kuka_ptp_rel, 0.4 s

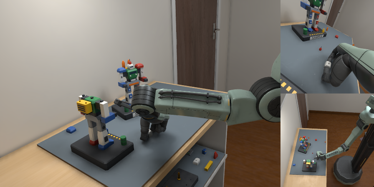R joints -30 19 78 -42 -100 112, 610 138 10, 25 -1 -97, 12 -99 4, 8, tips 22 36 128, 24 74 131, 8 52 83, -13 48 74. Torso joints 693. Base. Camera 137 724 476, 61 -71 -36, -78 -62 -8

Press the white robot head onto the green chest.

PTP_REL {A1 0.02, A2 -0.56, A3 2.98, A4 -0.29, A5 -0.77, A6 -2.77}
GRIP(0.0)
SET_index({index_x 0.1, index_y -0.9, index_z -1.0})
SET_middle({middle_x 0.0, middle_y 0.1, middle_z -4.0})
SET_ring({ring_x 0.0, ring_y 1.0, ring_z -2.9})
